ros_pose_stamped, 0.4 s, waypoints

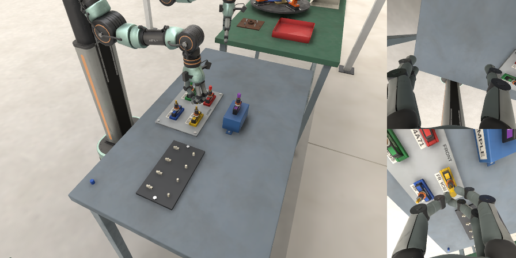R 561 -220 936, 8 -2 -100, 94 -34 8, 0, tips 0 -8 144, 12 13 146, -12 -1 142. L 509 259 994, 0 0 -100, 31 -95 0, 126, tips 0 75 145, 12 -74 147, -12 -74 147. Base. Camera 869 -894 1512, -30 64 -70, 91 42 0
right_pose: {position: {x: 0.5609, y: -0.2200, z: 0.9360}, orientation: {x: 0.819, y: 0.573, z: 0.026, w: 0.030}}
right_gripper: {position: 0.0000}
right_thumb: {thumb_x: 0.0000, thumb_y: -0.0084, thumb_z: 0.1445}
right_index: {index_x: 0.0115, index_y: 0.0130, index_z: 0.1463}
right_middle: {middle_x: -0.0115, middle_y: -0.0012, middle_z: 0.1424}
left_pose: {position: {x: 0.5093, y: 0.2589, z: 0.9941}, orientation: {x: 0.987, y: 0.159, z: 0.001, w: 0.000}}
left_gripper: {position: 0.1261}
left_thumb: {thumb_x: 0.0000, thumb_y: 0.0751, thumb_z: 0.1455}
left_index: {index_x: 0.0115, index_y: -0.0741, index_z: 0.1465}
left_middle: {middle_x: -0.0115, middle_y: -0.0741, middle_z: 0.1465}
base: {forward: 0.0000, left: 0.0000, turn_left: 0.000}

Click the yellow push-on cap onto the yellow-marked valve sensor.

right_pose: {position: {x: 0.5593, y: -0.2191, z: 0.9280}, orientation: {x: 0.819, y: 0.569, z: 0.077, w: -0.016}}
right_gripper: {position: 0.0005}
right_thumb: {thumb_x: 0.0000, thumb_y: 0.0064, thumb_z: 0.1370}
right_index: {index_x: 0.0115, index_y: -0.0091, index_z: 0.1354}
right_middle: {middle_x: -0.0115, middle_y: -0.0068, middle_z: 0.1389}
left_pose: {position: {x: 0.5093, y: 0.2584, z: 0.9943}, orientation: {x: 0.987, y: 0.159, z: 0.002, w: 0.000}}
